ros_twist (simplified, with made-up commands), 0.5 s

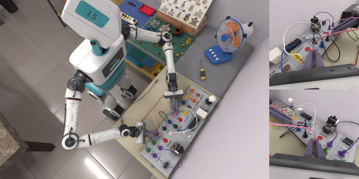R 589 -187 56, 72 42 -55, 51 -86 2, 12. L 614 13 56, 52 -66 -55, -79 -62 -1, 12. Base. Camera 564 -332 1096, -26 31 -91, 84 54 -6

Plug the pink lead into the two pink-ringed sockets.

right_twist: {linear: {x: -0.003, y: -0.003, z: -0.029}, angular: {x: -0.03, y: 0.04, z: -0.01}}
right_gripper: {position: 0.000}
left_twist: {linear: {x: -0.001, y: 0.004, z: -0.028}, angular: {x: 0.04, y: 0.04, z: 0.00}}
left_gripper: {position: 0.000}
cmd_vel: {linear: {x: 0.000, y: 0.000}, angular: {z: 0.000}}
